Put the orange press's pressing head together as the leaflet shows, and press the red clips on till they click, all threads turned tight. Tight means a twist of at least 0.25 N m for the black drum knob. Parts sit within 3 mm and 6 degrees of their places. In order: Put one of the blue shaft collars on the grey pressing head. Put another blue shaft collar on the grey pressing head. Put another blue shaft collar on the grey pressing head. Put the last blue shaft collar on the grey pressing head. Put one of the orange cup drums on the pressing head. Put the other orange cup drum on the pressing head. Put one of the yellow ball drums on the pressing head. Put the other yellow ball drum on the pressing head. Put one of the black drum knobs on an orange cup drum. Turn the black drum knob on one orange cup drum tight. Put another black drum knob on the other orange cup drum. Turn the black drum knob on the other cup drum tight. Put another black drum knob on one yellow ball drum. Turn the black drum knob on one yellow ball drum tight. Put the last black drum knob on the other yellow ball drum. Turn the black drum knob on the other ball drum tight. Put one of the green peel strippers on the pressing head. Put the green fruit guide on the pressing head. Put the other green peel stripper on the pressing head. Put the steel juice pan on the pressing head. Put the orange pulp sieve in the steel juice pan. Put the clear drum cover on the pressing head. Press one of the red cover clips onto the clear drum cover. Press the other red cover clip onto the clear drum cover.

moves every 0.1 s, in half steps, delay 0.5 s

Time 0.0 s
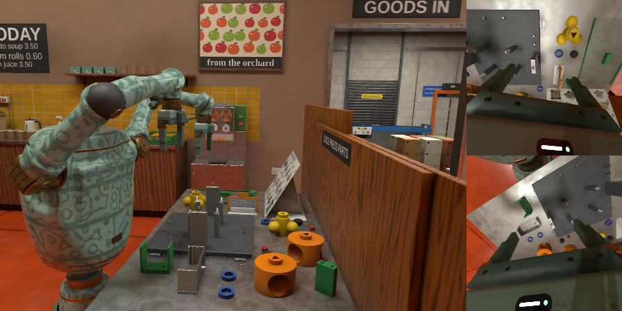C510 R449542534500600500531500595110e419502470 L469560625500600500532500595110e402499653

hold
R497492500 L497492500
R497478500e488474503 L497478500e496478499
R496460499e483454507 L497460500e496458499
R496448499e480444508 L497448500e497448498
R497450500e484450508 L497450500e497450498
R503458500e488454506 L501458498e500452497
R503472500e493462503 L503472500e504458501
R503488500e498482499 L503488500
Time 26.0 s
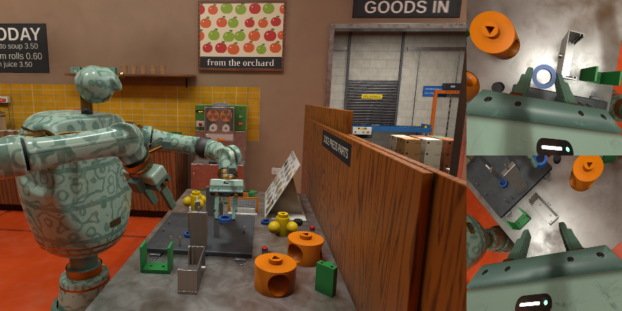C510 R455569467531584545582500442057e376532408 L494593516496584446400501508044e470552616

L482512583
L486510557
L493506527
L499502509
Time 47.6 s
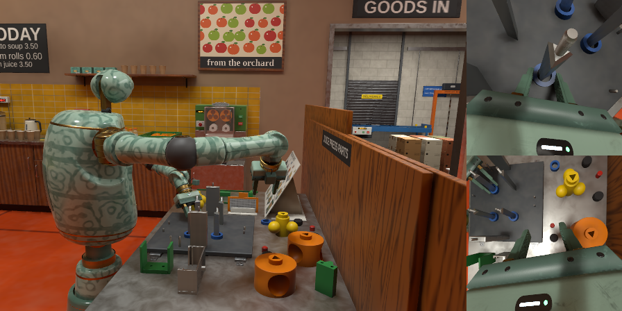C510 R528579534493584554599500513057e469535471 L465627590543574449423500436057e399582677

R512546578501536498500 L502406501
R514552589500542497500 L501394506
R515554595500544497500 L499392514
R514552597501544498500 L499398532
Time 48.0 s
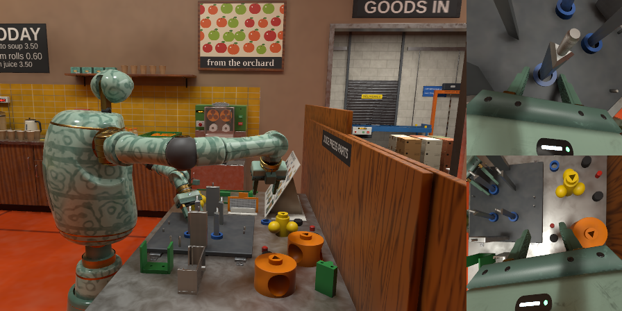C510 R529580536495584554600500510057e469536471 L465626590543575449423500436058e400581677

R514552597501544498500 L497408552
R515554595501544498503 L495418568498500499500
R515554595500544497500 L493428581
R514554594500544497500e530514588 L495434588
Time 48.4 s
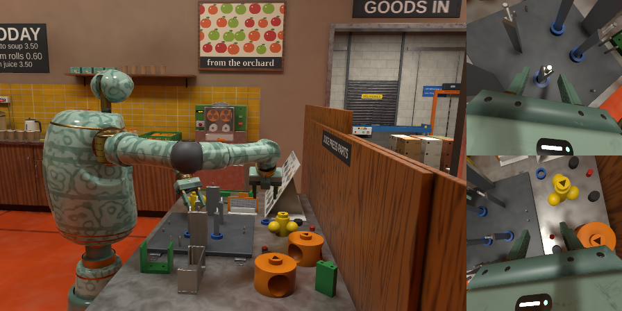C510 R531589553509584553599500483060e473540477 L465607591543575449423500436058e404570681

R514554594500544497500 L494436590499500502500
R515552592502544497503 L494438587
R513552591502544497500 L494440587
R511552590500544497500 L495446575
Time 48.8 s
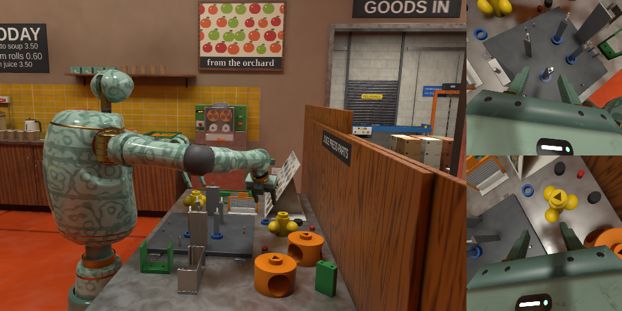C510 R534601572525584548589501454063e480544491 L464588602543574449423501436058e398559690

R511552590500544497500 L496458556
R509546576500538497500 L498476533
R507534555500528497500 L499490512
R505518531498518499500
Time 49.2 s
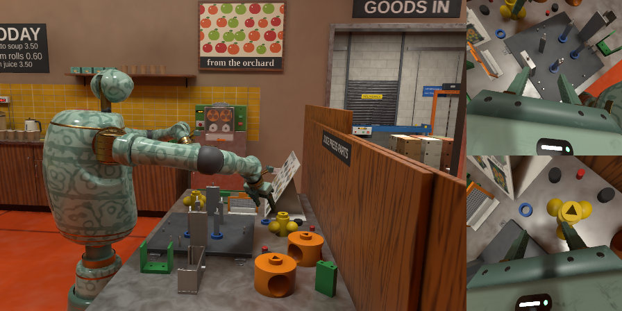C510 R537612592538584539570501429066e484549512 L463575621543574449423500436058e387551698

R502506514
R500500503 L498500499
R500500497501500498500
R500500497
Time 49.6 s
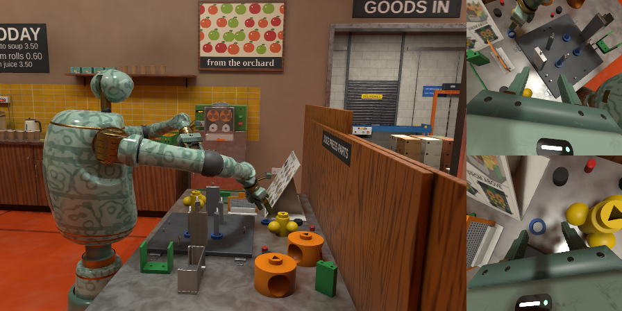C510 R540623609548584526547500412066e480556536 L462568632543574449423500436058e383548701

hold
hold
R501524506
R503548510
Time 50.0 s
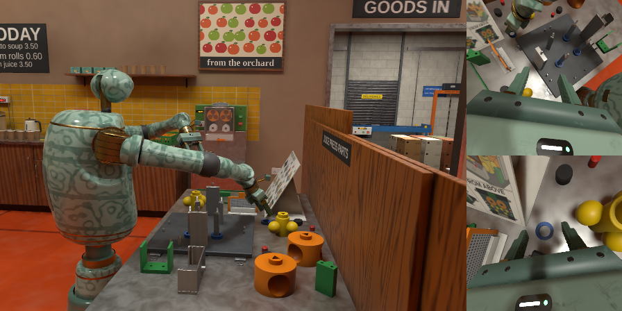C510 R540625612549584523542500409066e479557540 L462568631543575449423500436058e383548701

R501556508
R500546503
R498526499500500500500
hold
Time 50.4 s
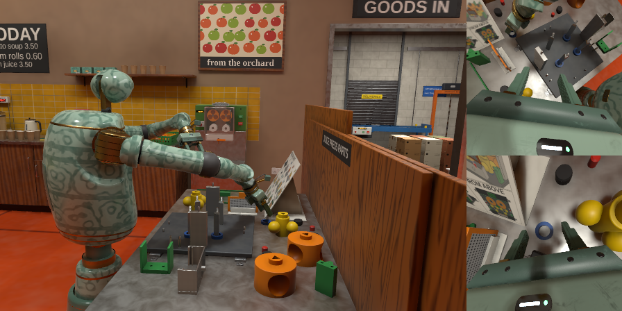C510 R540625612550584523542500409066e478558541 L462568631543575449423500436058e383548701

R500500500500500500460
R499500502500500500460
R500500500500500500460
R498498499500500500490
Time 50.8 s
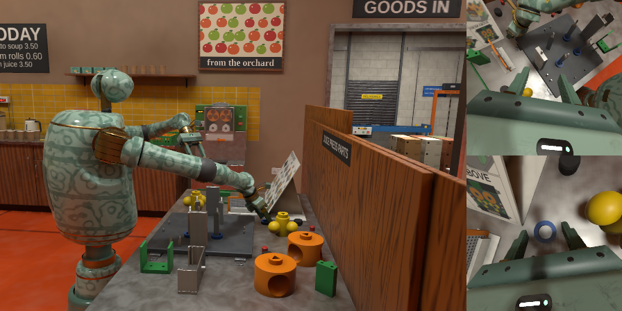C510 R541636614549584523542500409066e475564546 L462568631543575449423500436058e383548701

R498498499500500500490
R500498500500500500490
hold
hold
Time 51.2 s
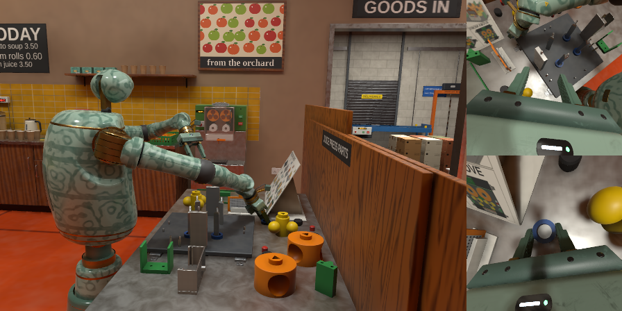C510 R541636614549584523542500409041e475564546 L462568631543575449423500436058e383548701

hold
hold
hold
R498476499
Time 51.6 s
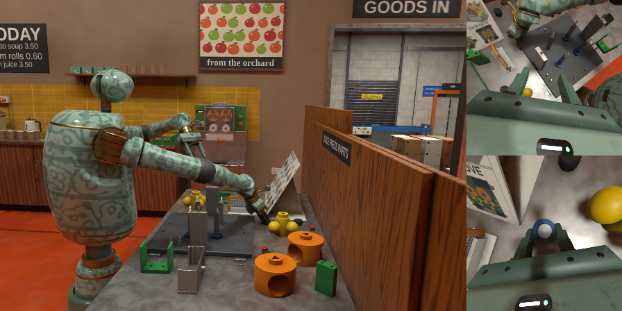C510 R541636614549584523542500409041e475564546 L462568631543575449423500436058e383548701

R497448498500496500500
R491422496500488500500
R485408494500478500500
R480398493500474500500
R477398491499472502500
R468402487500472503500
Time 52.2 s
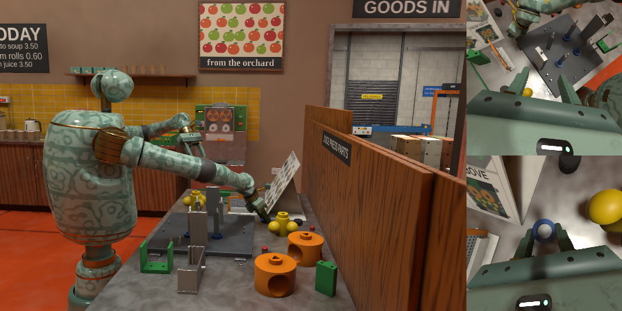C510 R541631614549584524543500410041e477561543 L462568631543575449423500436058e383548701

R459408482500470503500
R443422473500466500500e507448429
R427440464500466500500
R414462458499468502500
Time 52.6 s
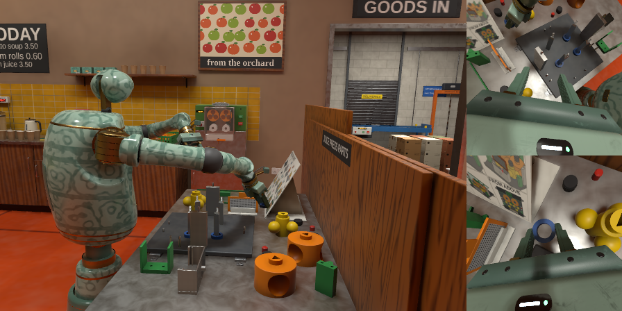C510 R537611612545584532558500419041e483549531 L462568631543575449423500436058e383548701

R407480455500470503500
R405492454500470503500
R405498454499470502500
R408506453499472502500
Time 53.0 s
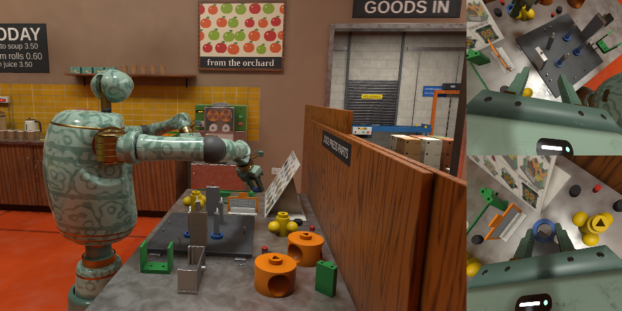C510 R525595607537583541575499434041e484538516 L462568631542575449423500436058e383548701

R411512455499474502500
R430512464499480502500e486500458
R452512475499486502500
R475508490
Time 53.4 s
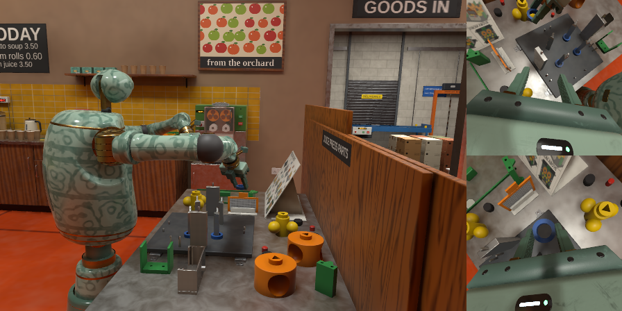C510 R506592597527583548587500451041e482537500 L462568631542575449423500436058e383548701

hold
hold
hold
hold
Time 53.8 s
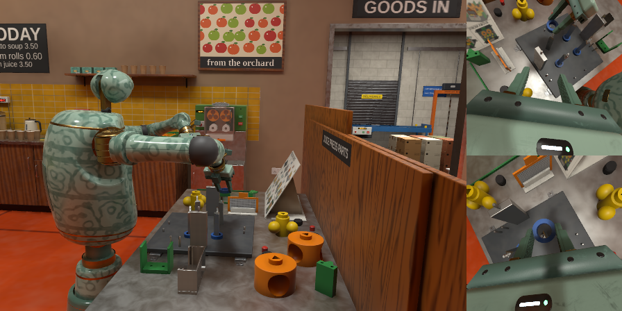C510 R491594589520584551593500464041e479537490 L462568631542575449423500436058e383548701

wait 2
R497520500
R496540502500498500500
R497548500
R498542499
R498542499
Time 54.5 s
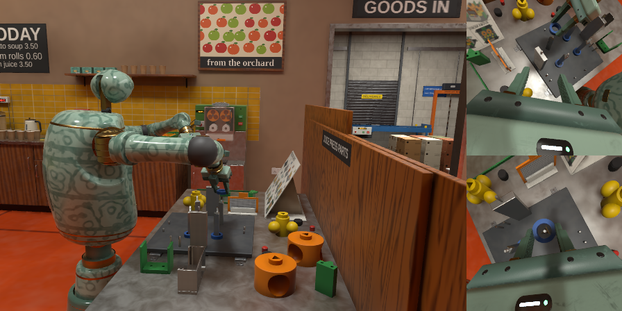C510 R490595589519584551594500465041e479537490 L462568631543575449423500436058e383548701

R498548499
R498558499
R498564499e500530507
R498568499e499534512
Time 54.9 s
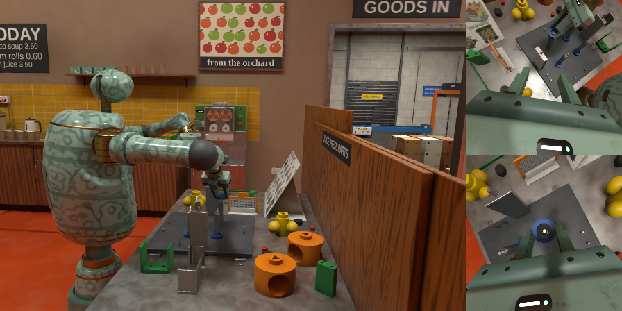C510 R490603589518584551594500466041e480542491 L462568631542575449423500436058e383548701

R498566499e499532509
R498558499
R498544499
R498524499
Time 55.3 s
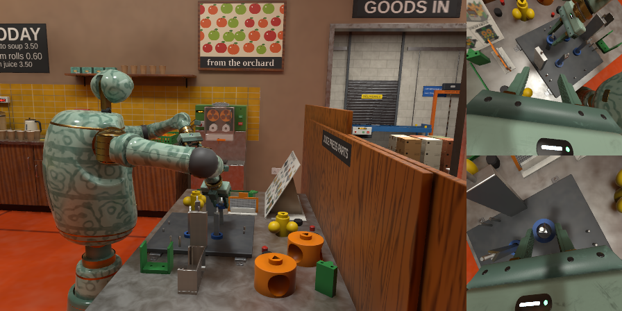C510 R490614589518584551594500466041e480548492 L462568631543575449423500436058e383548701

hold
hold
hold
R498504499498500499516
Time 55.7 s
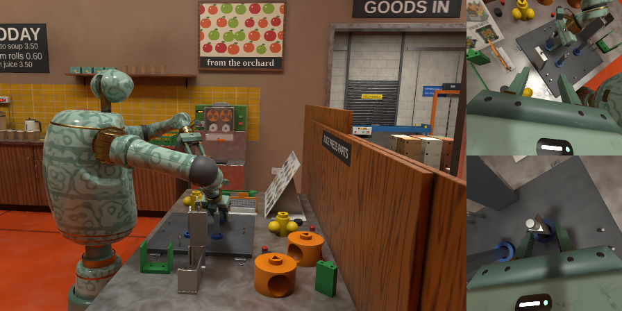C510 R490627589518584551594500466041e479555494 L462568631543575449423500436058e383548701

hold
hold
R494504501
R494500501
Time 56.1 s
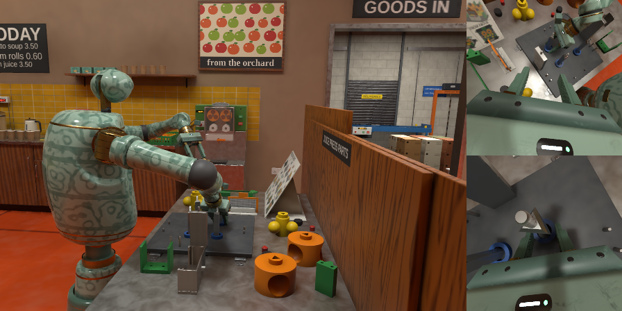C510 R490628589518584552594501466041e479555494 L462568631543575449423500436058e383548701

R496478499499502502500
R497448500499506502500
R503416500497512500500
R503398500496518502503
